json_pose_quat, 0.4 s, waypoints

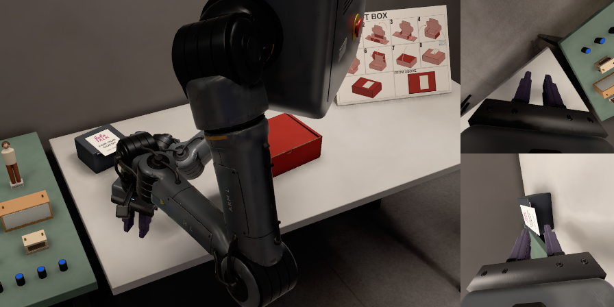R 521 -190 102, 78 -40 -47, -42 21 -88, 30. L 292 134 177, 14 -1 -99, 99 1 14, 26. Base. Camera -255 914 1045, 31 -75 -59, -93 -38 -1
{"right": {"position": [0.521, -0.190, 0.102], "rotation": [0.267, -0.447, 0.732, -0.439], "gripper": 0.030}, "left": {"position": [0.292, 0.134, 0.177], "rotation": [0.053, 0.701, 0.710, 0.046], "gripper": 0.026}, "base": [0.000, 0.000, 0.000]}

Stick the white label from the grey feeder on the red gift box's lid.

{"right": {"position": [0.552, -0.209, 0.082], "rotation": [0.269, -0.451, 0.730, -0.438]}}
